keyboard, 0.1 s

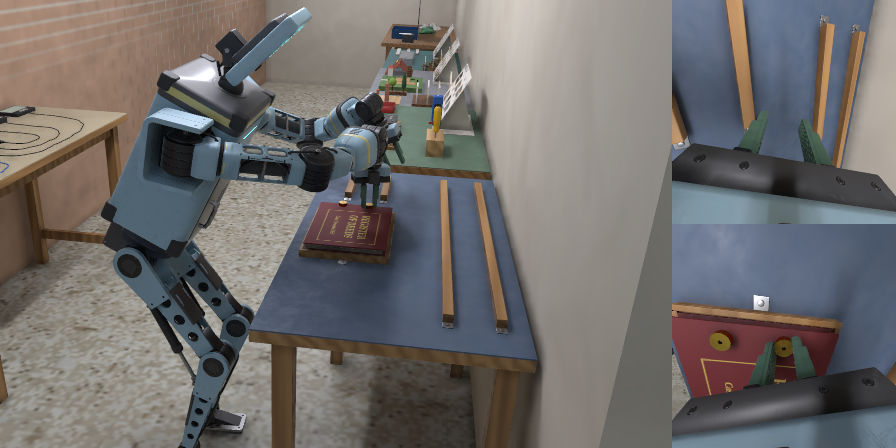R 128 723 1898, 0 100 -2, 98 0 21, 23. L 219 650 2106, 46 89 3, 83 -42 -36, 44. Base. Camera 778, 1 39 92, 100 -4 0

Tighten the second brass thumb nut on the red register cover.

R> e10 z13
